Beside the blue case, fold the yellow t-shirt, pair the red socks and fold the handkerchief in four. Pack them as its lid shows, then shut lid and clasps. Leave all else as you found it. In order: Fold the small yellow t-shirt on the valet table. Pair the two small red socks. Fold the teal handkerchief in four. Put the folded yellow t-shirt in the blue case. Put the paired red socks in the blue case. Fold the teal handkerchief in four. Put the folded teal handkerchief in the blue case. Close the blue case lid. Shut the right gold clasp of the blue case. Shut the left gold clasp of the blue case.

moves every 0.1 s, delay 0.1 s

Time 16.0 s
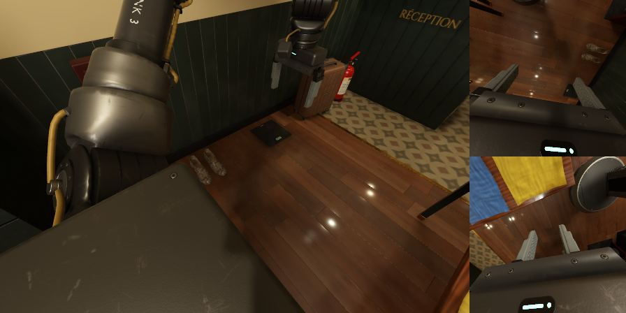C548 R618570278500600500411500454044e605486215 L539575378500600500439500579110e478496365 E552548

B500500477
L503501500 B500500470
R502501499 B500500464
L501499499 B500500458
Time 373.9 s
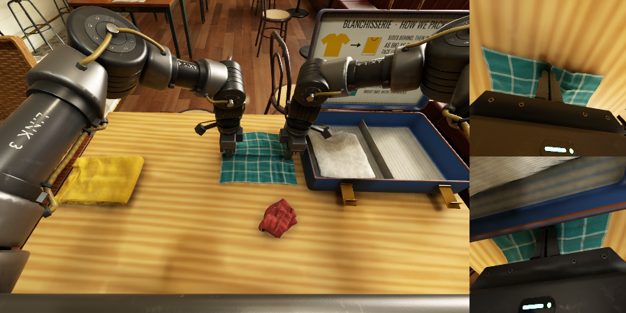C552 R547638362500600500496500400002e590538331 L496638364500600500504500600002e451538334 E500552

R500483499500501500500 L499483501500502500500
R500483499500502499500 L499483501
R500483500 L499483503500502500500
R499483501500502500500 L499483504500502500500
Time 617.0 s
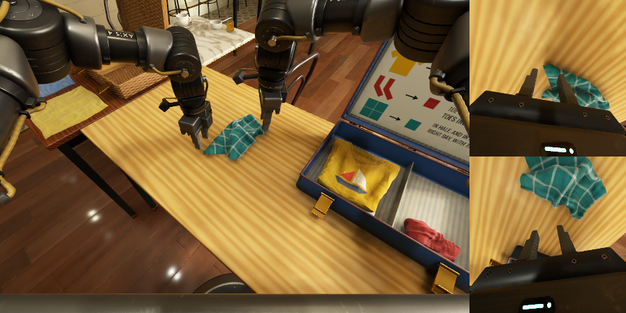C552 R524607370500600500499500600037e568521330 L474624365504600499538500592040e425530333 E500552

R504500498 L503503499500511501500
R505500498 L502504499500511500500
R505499497500499500500 L502505499500514500500
R506499497 L502507498500516501500
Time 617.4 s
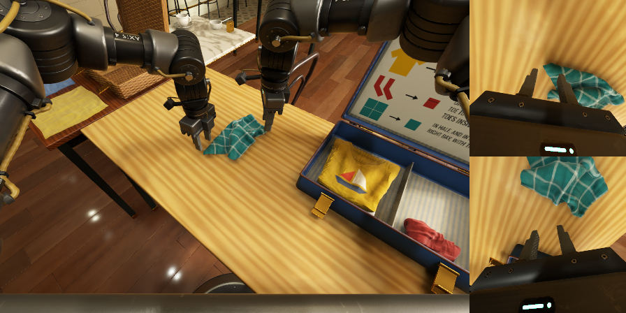C552 R526607369500600500499500600037e570521330 L475625365503600499553500585040e427530334 E500552

R507500497 L502507498501516501500
R507500497 L502507499501515500500
R506500497500499499500 L502508499501514500500
R504500497 L501508499500513501500
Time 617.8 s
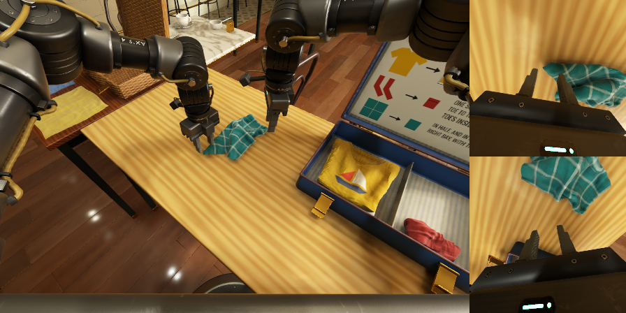C552 R528607368500600500498500600037e573520330 L476628365502600499571500570040e429531334 E500552

R502500498 L502508499500512501500
L502508500501511500500e504499500
L501508500501510500500
L501507500501508500500
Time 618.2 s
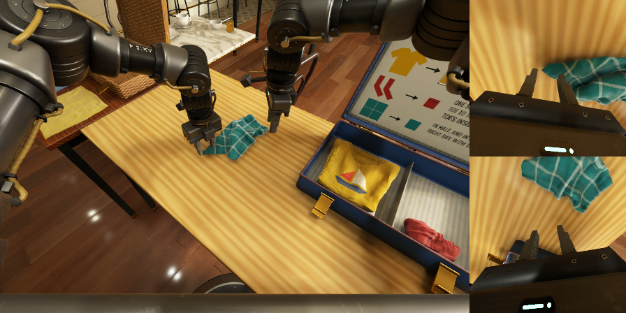C552 R529607367500600500497500600037e574520329 L477632364501600499582500557040e431532334 E500552

L501508500500507500500
L501508500500505500500
L500505500500503500500
hold
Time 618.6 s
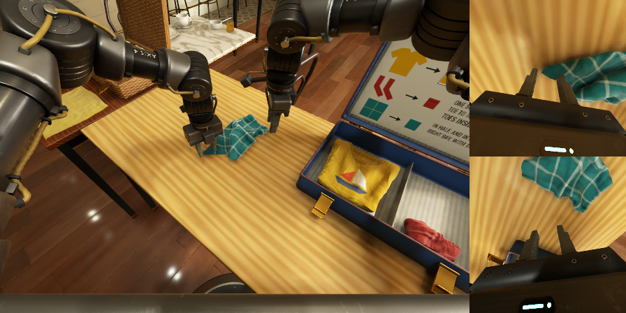C552 R529607367500600500497500600037e574520329 L477635364500600499587500550040e433533334 E500552

hold
hold
L500501500
L500502500
L500503500
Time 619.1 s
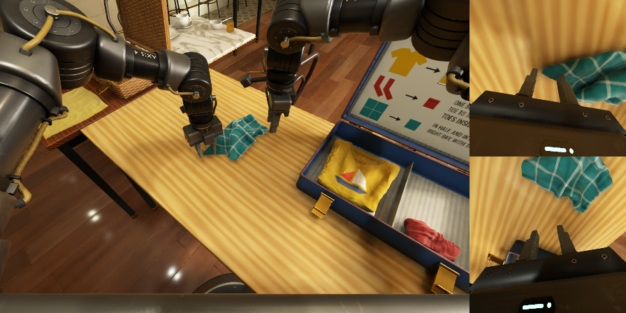C552 R529607367500600500497500600037e574520330 L477636364500600500587500549040e433534335 E500552

L500503499
L500503499
L500503500
L500503500
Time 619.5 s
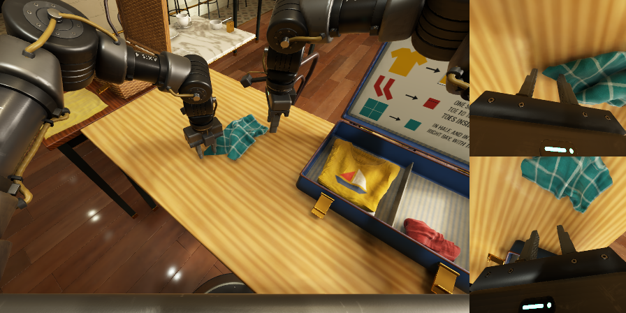C552 R529607367500600500497500600037e574520330 L477637364500600500587500549040e433535335 E500552

L500503500
L500503500
L500503500
L500503500
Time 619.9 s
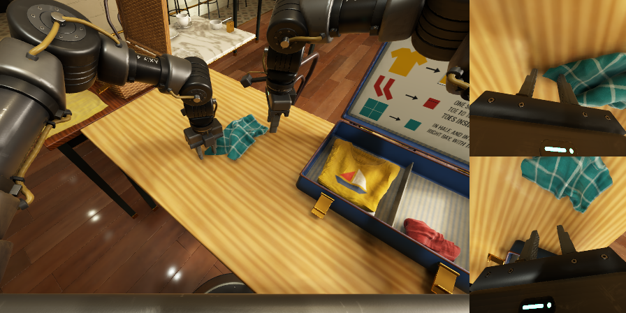C552 R529607367500600500497500600037e574520330 L477638364500600500587500549040e433536335 E500552

hold
L500503500500500500494
hold
hold
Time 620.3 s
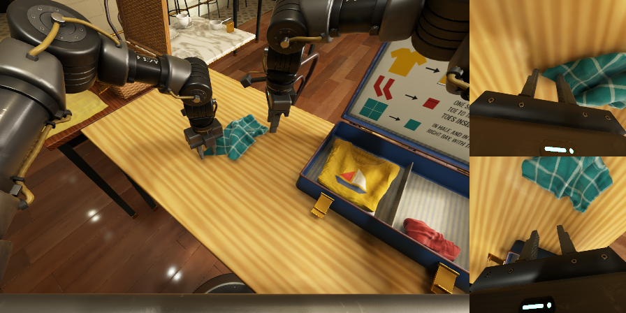C552 R529607367500600500497500600037e574520330 L477638365501600500587499549034e433536335 E500552

hold
L500503499500500501496
L500503500
L500503500499500500495
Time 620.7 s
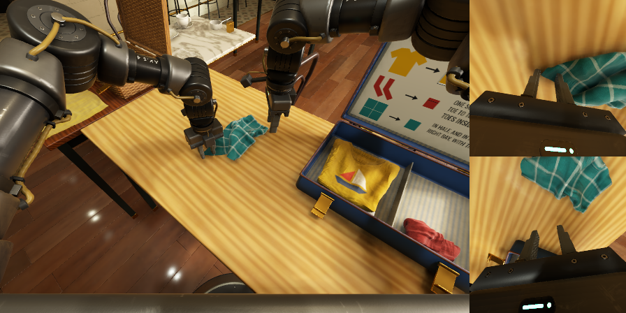C552 R529607367500600500497500600037e574520330 L477638365500600501587499549030e433536335 E500552

L500503500499500500500
hold
hold
L500503499500500501496
hold
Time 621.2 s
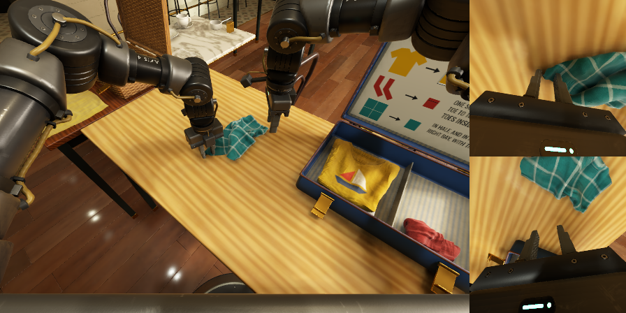C552 R529607367500600500497500600037e574520330 L477638365501600500587499549025e433536335 E500552

L499503499499500500500
hold
L500503499499500500496
hold
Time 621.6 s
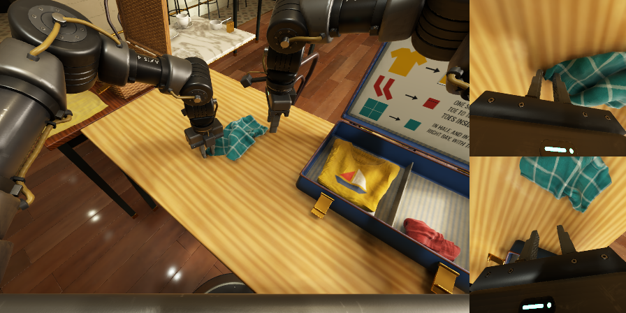C552 R529607367500600500497500600037e574520330 L477638365501600500587499549021e433536335 E500552

L500503500500500501497
L500503500500500501491
L499503499499500500497
L499504499499500500506
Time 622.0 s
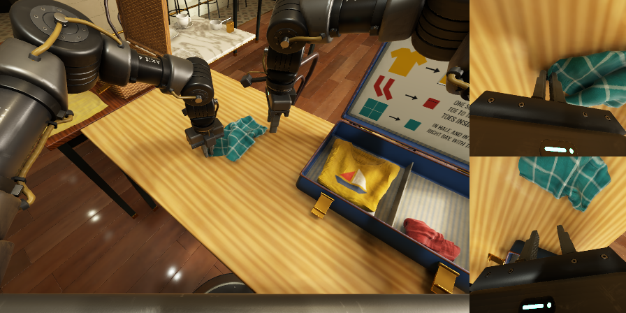C552 R529607367500600500497500600037e574520330 L478638365500600501587499549007e434536335 E500552

hold
L499503500
hold
hold
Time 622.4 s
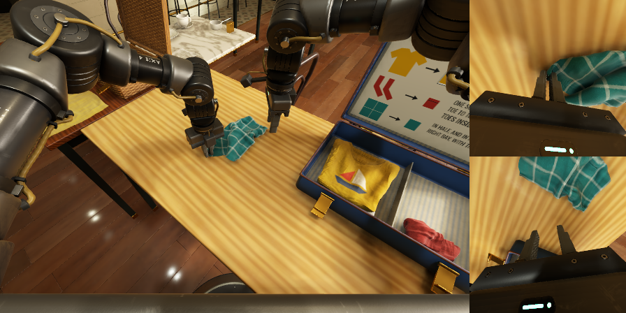C552 R529607367500600500497500600037e574520330 L478638365500600500587500549013e434536335 E500552

L500503500500500500497
hold
L500503500500500500497
L500503500499500500497
hold
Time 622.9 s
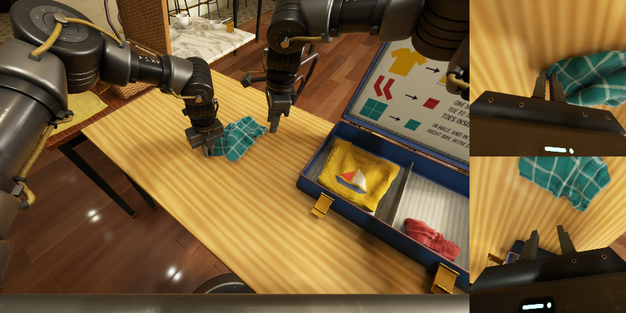C552 R529607367500600500497500600037e574520330 L478638365501600501587499549009e434536335 E500552

L499503499500500500506
hold
hold
hold
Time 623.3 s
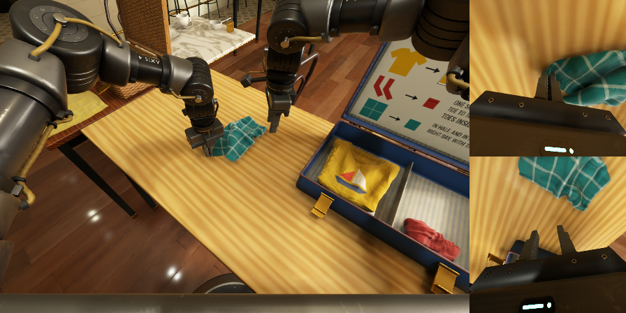C552 R529607367500600500497500600037e574520330 L478638365501600501587499549005e433536335 E500552

hold
L500504500499500501495
L500503500
hold
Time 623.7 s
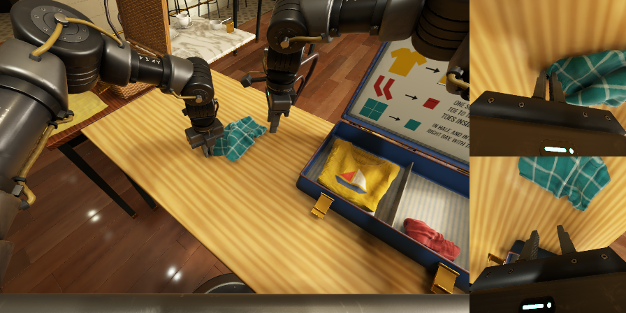C552 R529607367500600500497500600037e574520330 L478638365500600500587500549007e434536335 E500552

hold
hold
hold
hold
hold
hold
hold
hold
L499504500
hold
L499503500
hold
hold
hold
hold
hold
hold
hold
hold
L499504500
hold
L499503500
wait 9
L499504500
hold
L499503500
hold
hold
hold
hold
hold
hold
hold
hold
L499504500
hold
L499503500
hold
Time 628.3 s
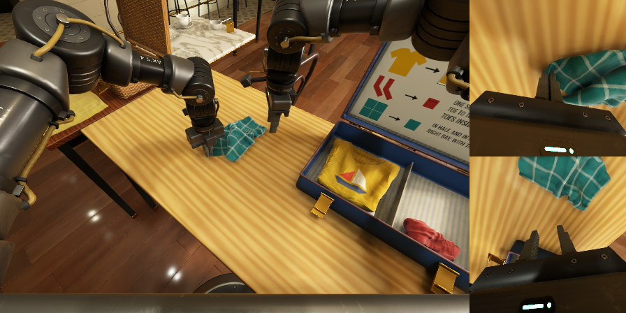C552 R529607367500600500497500600037e574520330 L478638365500600500587500549002e434536335 E500552

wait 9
R498501500 L499502500
R495502499 L498500500500500499500
R492503498 L497498500
R491503497500499500500 L497495500500500499500
R490503496 L497494500500500499500
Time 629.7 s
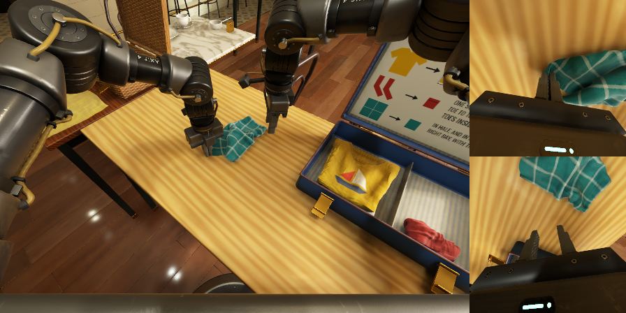C552 R527608367500600500498500600037e573520330 L477638365501600500587499549002e433536335 E500552

R490503496500499501500 L496493500500500498500
R488504497 L495493500
R487504497500499500500 L495493501500500498500
R487505496 L495494500500500498500
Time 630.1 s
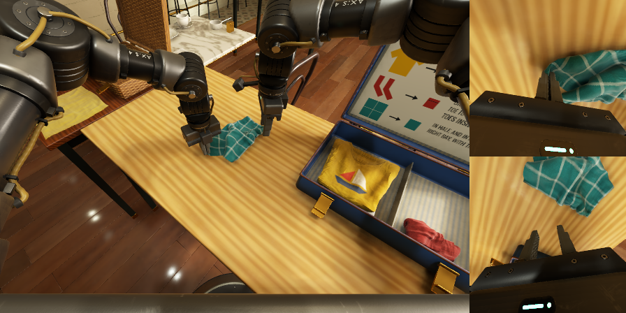C552 R523609365500600500496500600037e571521330 L476635365503600500587497549002e430534335 E500552

R487505495500499500500 L494494500500500498500
R487504495 L493493501500500497500
R487504496500499500500 L492492501500500497500
R487504496500499500500 L490492501500501496500
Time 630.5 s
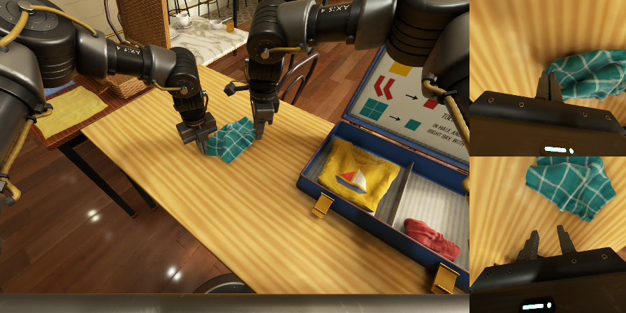C552 R518611364500600500495500600037e566523331 L473633365506600500587495549002e425532334 E500552

R487504496 L489492501500501496500
R488504496500499501500 L486492501500501495500
R490504497 L485491501500501495500
R491504497500499500500 L484491502500502494500
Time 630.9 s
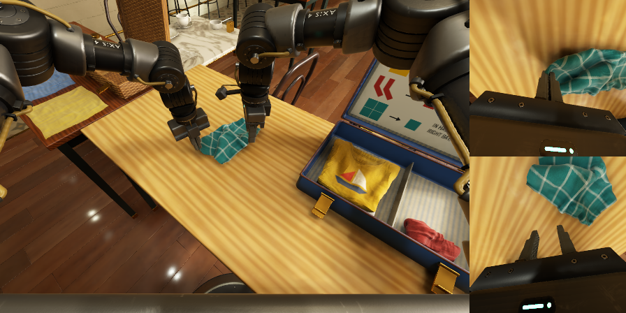C552 R512613362500600500494500600037e562524331 L469629366512599500587490548002e417531332 E500552

R491503497 L484490502500502494500
R492502497500499500500 L482490502500502493500
R493502498 L482490502500502493500
L488494501
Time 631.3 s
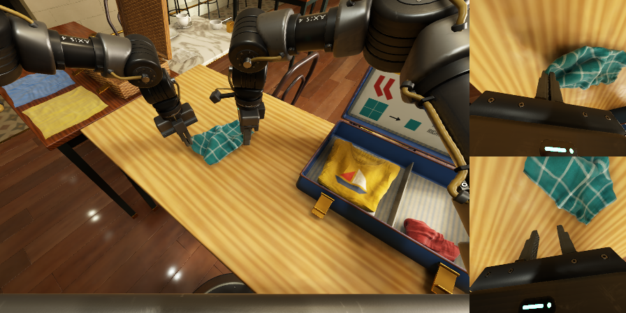C552 R509614361500600500492500600037e559525331 L462625367521598500587482546002e406529329 E500552

hold
L501500500500500500500
hold
hold
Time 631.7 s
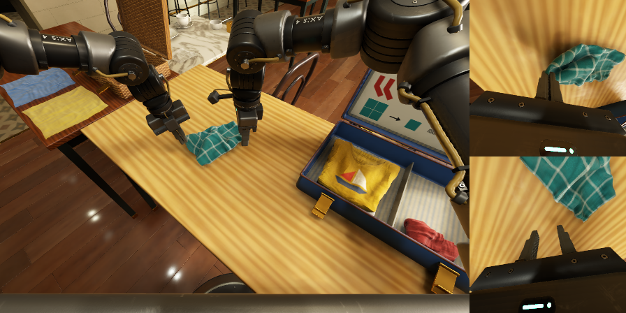C552 R508615361499600500492500600037e559525331 L459624367524597499587479545002e401529327 E500552

hold
R499500499 L499500500
hold
hold
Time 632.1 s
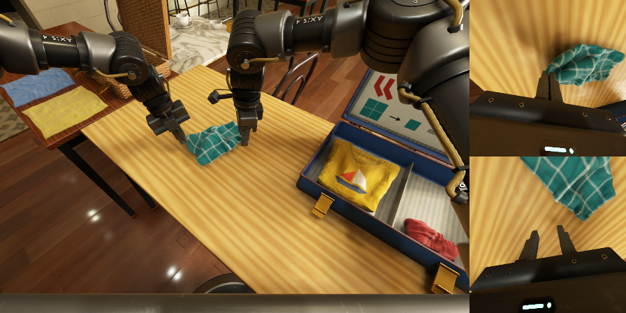C552 R508615361499600500492500600037e559525332 L459624367524597500587479545002e401529327 E500552

R500499500 L500500500
hold
hold
R500501502500503500500 L498504502500499501500
R501501504500506500500 L497508504500499503500
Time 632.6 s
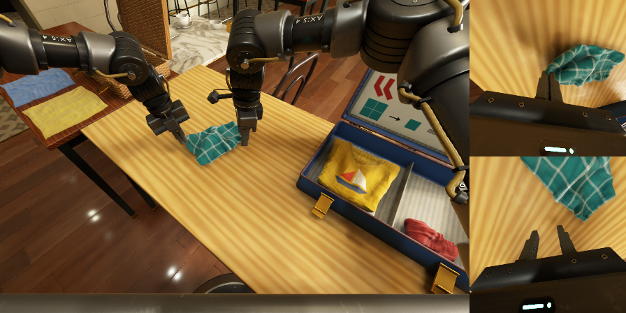C552 R508614361499600500492500600037e559525331 L459624367524597500587479545002e401529327 E500552

R502502506500508500500 L495512506500498505500
R502502507500509500500 L495513506500497506500
R502502507500511500500 L495512505500497505500e513502505
R501501507500512500500 L496510504500498505510
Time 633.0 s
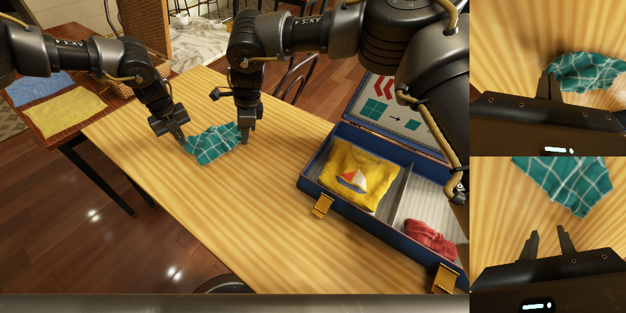C552 R508615363500600500503500600037e558527332 L457628369518598500587484547002e405531329 E500552

R502502507500513500500 L497507504
R502502508500513500500e496501500 L497506503500500503522
R503502509500514500500 L497505502500500503500
R503502510500515500500 L498504501e503506502
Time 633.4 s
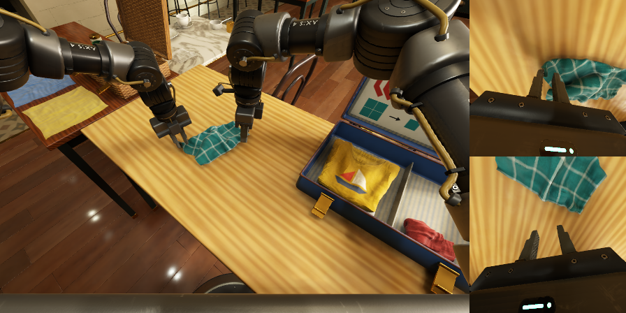C552 R509616366499600500521501598037e557528332 L455632371513599500586489549024e409532331 E500552

R503503510500515500500 Le500505501
R503503511500516500500 L499500500500500501505
R502502511500516499500e494501499 L499495499500498501500
R503503510500516499500e491500499 L499491498500497501505
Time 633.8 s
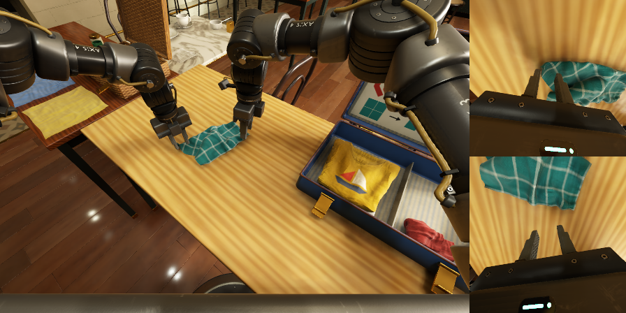C552 R510617370499600499542501591037e556530332 L455633371511599500587491549029e410533331 E500552

R503502511501516500500e492501500 L500488498500496501500
R503502511501516500500 L500489498500495501503
R503502511500516500500 L501490498499494501500
R503503510500516500500 L501491497499493501500
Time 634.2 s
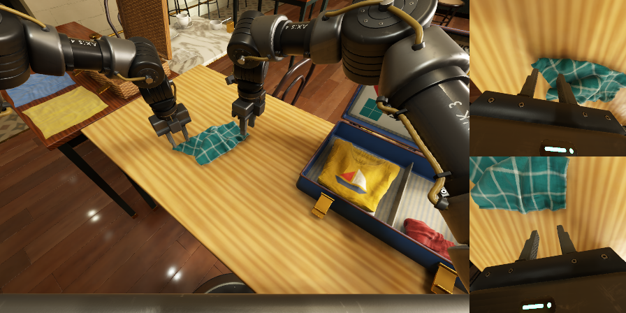C552 R511618375500600500562500579037e553531332 L455629371509600501584492554037e410531331 E500552

R502503510500516500500 L502491497499493501500
R502502510500515500500 L502491496500492502500
R502502509500514500500 L505492495500492502500
R503502509501514500500 L507493493499491502500
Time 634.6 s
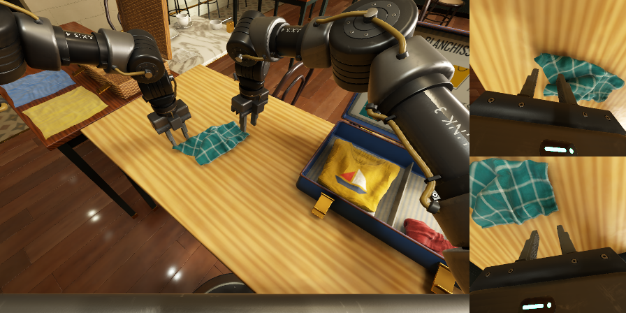C552 R512619379500600499578500563037e550535333 L455625369508600501578494562037e410528330 E500552

R503502509501513500500 L510493490499490502500
R502502508500512500500 L513493487499489502500
R502502507500511500500e489502498 L517493484500488502500
R501502506500510499500 L520494481500487502500
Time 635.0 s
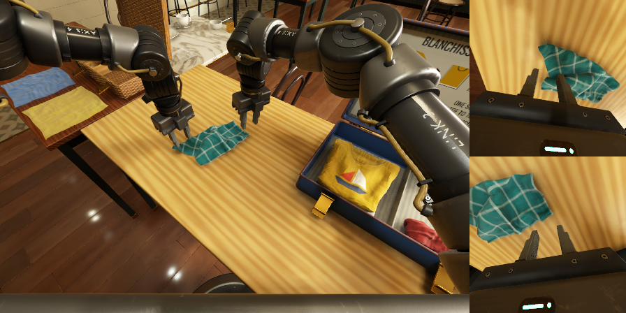C552 R513620383500600500589500545037e546538332 L460622365504600501567497574037e412526330 E500552

R502501506500509500500 L522495479499486503500
R501501505500507500500 L521496480499487503500
R501500503500504500500 L515497487499492502500
hold
